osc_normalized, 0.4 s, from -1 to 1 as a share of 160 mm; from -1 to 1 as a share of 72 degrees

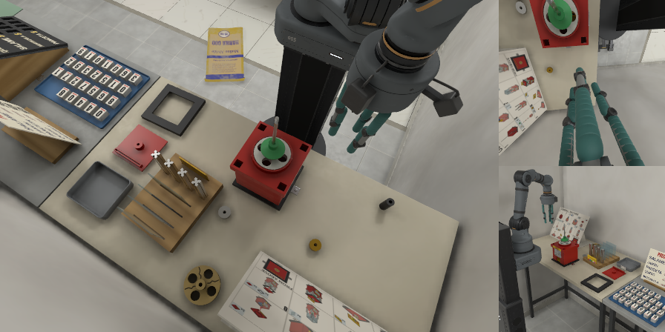R 425 218 304, -1 -1 -100, -78 -63 1, 42. Base. Camera 755 191 754, -35 -21 -91, -50 86 -1

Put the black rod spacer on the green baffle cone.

[-0.131, 0.445, -0.346, 0.002, -0.002, -0.037, 0.35, 0.000, 0.000, 0.000]
